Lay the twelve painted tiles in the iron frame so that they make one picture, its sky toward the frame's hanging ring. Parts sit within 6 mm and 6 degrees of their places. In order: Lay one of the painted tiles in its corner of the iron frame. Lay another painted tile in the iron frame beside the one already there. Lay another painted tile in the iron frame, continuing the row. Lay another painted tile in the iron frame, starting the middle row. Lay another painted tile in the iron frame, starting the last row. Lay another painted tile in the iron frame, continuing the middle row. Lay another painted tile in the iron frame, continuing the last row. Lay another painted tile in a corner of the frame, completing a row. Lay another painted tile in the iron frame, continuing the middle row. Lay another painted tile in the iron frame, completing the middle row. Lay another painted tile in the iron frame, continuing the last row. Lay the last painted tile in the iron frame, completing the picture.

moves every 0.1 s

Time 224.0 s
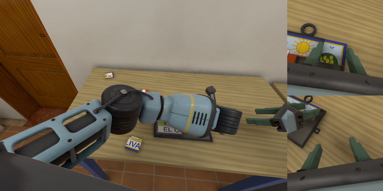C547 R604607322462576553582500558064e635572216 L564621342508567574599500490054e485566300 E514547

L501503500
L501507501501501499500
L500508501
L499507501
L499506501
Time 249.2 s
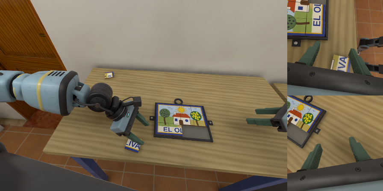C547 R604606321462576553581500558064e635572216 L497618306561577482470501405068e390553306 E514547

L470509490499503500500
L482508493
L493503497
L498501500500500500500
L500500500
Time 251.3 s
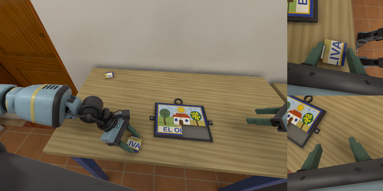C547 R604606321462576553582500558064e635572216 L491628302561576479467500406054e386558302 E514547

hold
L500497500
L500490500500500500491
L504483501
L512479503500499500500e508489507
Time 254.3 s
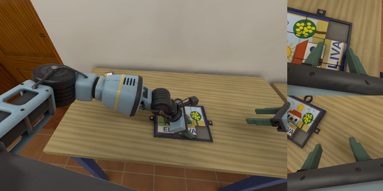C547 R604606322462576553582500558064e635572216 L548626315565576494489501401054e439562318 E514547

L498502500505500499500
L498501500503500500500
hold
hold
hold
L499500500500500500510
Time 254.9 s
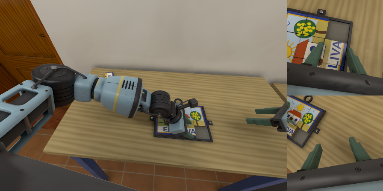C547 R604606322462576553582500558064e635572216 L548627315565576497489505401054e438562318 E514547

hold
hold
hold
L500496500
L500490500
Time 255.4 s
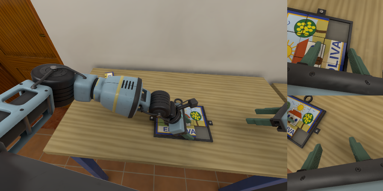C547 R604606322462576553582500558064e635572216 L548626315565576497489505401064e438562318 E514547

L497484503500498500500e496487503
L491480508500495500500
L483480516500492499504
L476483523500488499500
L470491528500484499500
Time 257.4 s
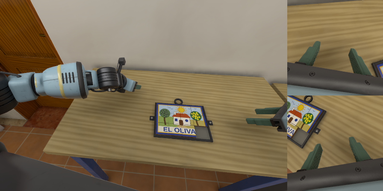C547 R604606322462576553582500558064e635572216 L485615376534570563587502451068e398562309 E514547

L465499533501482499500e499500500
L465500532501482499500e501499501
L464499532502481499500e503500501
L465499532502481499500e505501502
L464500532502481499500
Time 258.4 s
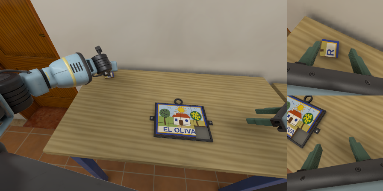C547 R604606321463576553582500558064e635572216 L449617410487566574599501516068e406565312 E514547

L488506510501494500500
L495502504
hold
L500500500
hold
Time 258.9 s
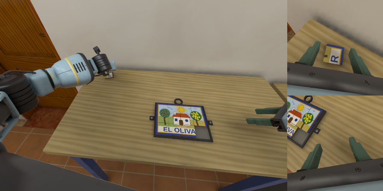C547 R604606321462576553582500558064e635572216 L445618413484565574598500521068e408566313 E514547

L501504501
L502510503
L502514504499500499500
L503516504
L502514503
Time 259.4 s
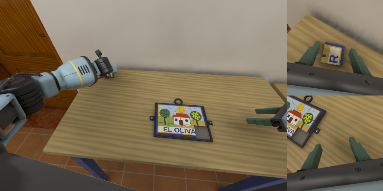C547 R604606321462576553582500558064e635572216 L446625415484566573598500521068e412568313 E514547

L501513501
L500510500
L500507500
L500503500
hold
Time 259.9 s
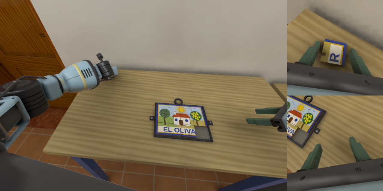C547 R604606321462576553582500558064e635572216 L447629415484566574598500521068e414570313 E514547

hold
hold
L500500500500500500480
hold
hold
hold
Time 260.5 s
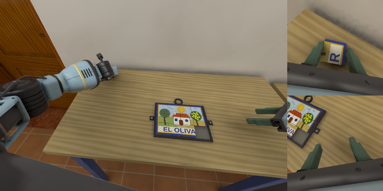C547 R604606321462576553582500558064e635572216 L447629415484566574598500521054e414570313 E514547

L500496500e499494501
L500490500500500500491
L504483498500502500500
L510481491500505500500
L518479484500508500500
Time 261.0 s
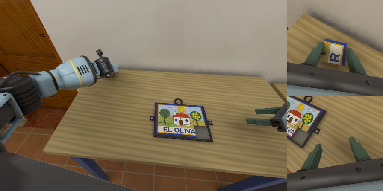C547 R604606322462576553582500558064e635572216 L450621412488566574599500516054e411567313 E514547

L527482477500512500500
L535486472500516500500
L538490469500518500500
L540494467500519500500e489495497
L540498467500519500500
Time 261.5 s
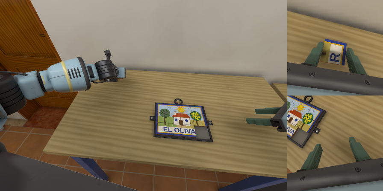C547 R604606322462576553582500558064e635572216 L469616396511566575599500485054e402564310 E514547

L541499467500519500500
L540501467500518500500
L541501466500518500500e501499501
L541501466500519500500
L541499467500519500500
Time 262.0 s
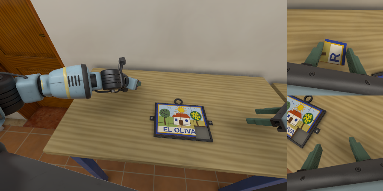C547 R604606322462576553582500558064e635572216 L490615377536565566588500452054e401564310 E514547

L540500466499519500500
L540500466499518500500e510498505
L541500466500518500500e512497506
L541500465500519500500e514497506
L540500466500519500500e516497506
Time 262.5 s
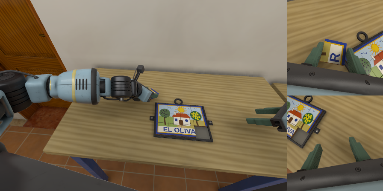C547 R604606322462576553582500558064e635572216 L512615358557566550566500425054e407563313 E514547

L540500466500519500500e518496507
L540501465500518500500e521496507
L540500465500518500500e523495508
L540498466500519500500e526493508
L539501465499519500500e528493507
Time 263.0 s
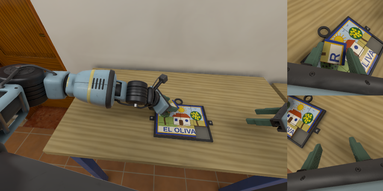C547 R604606321462576553582500558064e635572216 L534615339570566527536500407054e419561316 E514547

L540500466500518500500e531491506
L539504465500518500500e535491505
L539505465500518500500e538490504
L539506466500518500500e540489502
L536508468500517500500e540491500
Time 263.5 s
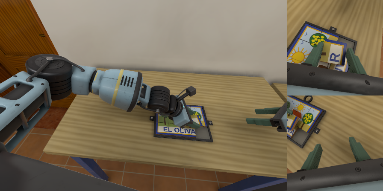C547 R604606322462576553582500558064e635572216 L555618320575566502503499400054e438556319 E514547

L529508474500514500500e534494498
L522508480500511500500
L513506488500507500500
L505503495
hold
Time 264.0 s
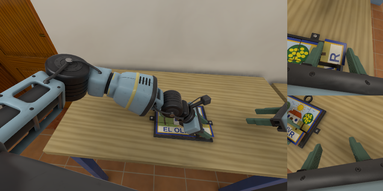C547 R604606322462576553582500558064e635572216 L563621312575566491489499401054e450555317 E514547

hold
hold
L499504501
L498509501499500500500
L497510502498500500500
L498507502
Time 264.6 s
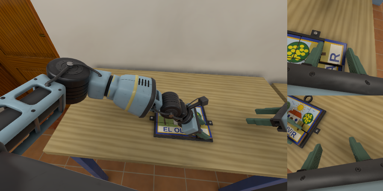C547 R604606322462576553582500558064e635572216 L562624313575566490489498401054e449558317 E514547

L499505502
L499504503
L499504502503500500500
L499503500506500500500
L500501499505500499500e503491501
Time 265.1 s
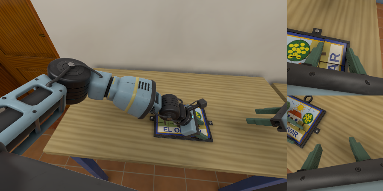C547 R604606322462576553582500558064e635572216 L562626314575566494489503401054e450558317 E514547

L499500500503500499500
hold
hold
L500500500
hold
L500500500500500500510
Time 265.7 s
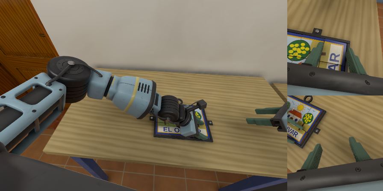C547 R604606322462576553582500558064e635572216 L561626314575566495489505401054e450557317 E514547

hold
hold
hold
L500499500
L500493500
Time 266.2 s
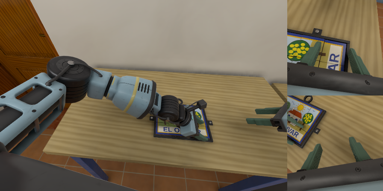C547 R604606321462576553582500558064e635572216 L561626314575566495489505401064e450557317 E514547

L499487500
L492482502500497501500
L482480505500495502500
L470482509500492502500
L461486511499490503500
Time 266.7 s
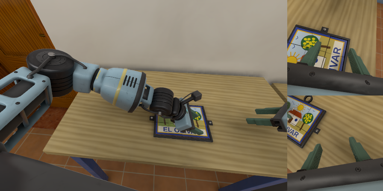C547 R604606322462576553582500558064e635572216 L552617317573568502498505400064e441553319 E514547

L454494513498488503500e457498500
L451497514499487503500e455499497
L449498514499487504500e455499495
L449494515498487504500e456496493
L449489515498486503500e456491490
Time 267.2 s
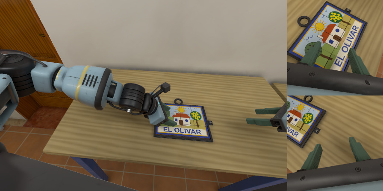C547 R604606321462576553582500558064e635572216 L525613325567573517523502403064e416552317 E514547

L450485514498486503500
L453484513498488503500
L457486513497489503500
L467489510498491502500e475488489
L477492507499494502500
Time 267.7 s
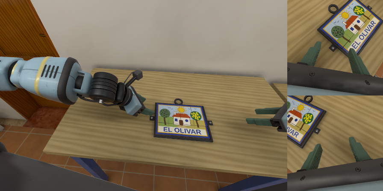C547 R604606321462576553582500558064e635572216 L503606331559576528542501409064e396545310 E514547

L488496503499497501500
hold
hold
hold
hold
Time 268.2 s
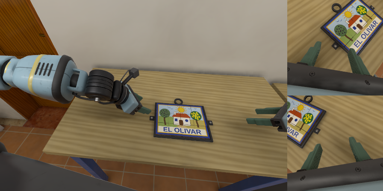C547 R604606321462576553582500558064e635572216 L501605332558577528544500410064e394544309 E514547

hold
hold
hold
hold
hold
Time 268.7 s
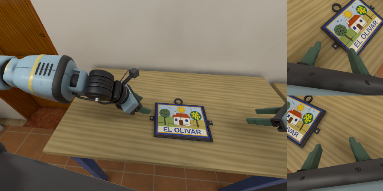C547 R604606321462576553582500558064e635572216 L501605332558577528544500410064e394544309 E514547

done
